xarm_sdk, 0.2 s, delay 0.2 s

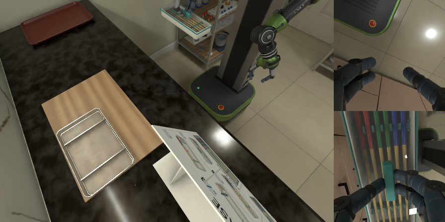R 354 -116 351, -10 -2 -99, -100 1 10, 8, tips 0 -12 143, 12 12 146, -12 13 146. L 173 264 95, 0 1 -100, -34 94 1, 40, tips 0 29 146, 12 -28 147, -12 -28 147. Base. Camera 869 455 773, -26 -43 -86, -79 61 -6
right.set_servo_cartesian([354.3, -116.4, 351.0, 174.3, -1.0, -90.5])
right.set_gripper_position(52)
right.move_thumb(0.0, -12.4, 143.5)
right.move_index(11.5, 12.3, 146.2)
right.move_middle(-11.5, 12.5, 145.9)
left.set_servo_cartesian([173.2, 264.4, 94.9, 179.7, 0.2, -160.2])
left.set_gripper_position(269)
left.move_thumb(0.0, 29.1, 145.6)
left.move_index(11.5, -27.9, 146.8)
left.move_middle(-11.5, -27.9, 146.8)
base.move(0.0, 0.0, 0.0)

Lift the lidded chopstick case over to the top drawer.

right.set_servo_cartesian([354.0, -116.1, 302.9, 174.3, -1.1, -90.5])
right.set_gripper_position(0)
right.move_thumb(0.0, 9.5, 131.5)
right.move_index(11.5, -7.3, 137.3)
right.move_middle(-11.5, -6.1, 137.7)
left.set_servo_cartesian([172.9, 263.9, 45.6, 179.7, 0.2, -160.1])
left.move_thumb(0.0, 29.0, 145.0)
left.move_index(11.5, -27.5, 146.6)
left.move_middle(-11.5, -27.5, 146.6)
base.move(0.0, -0.1, 0.0)
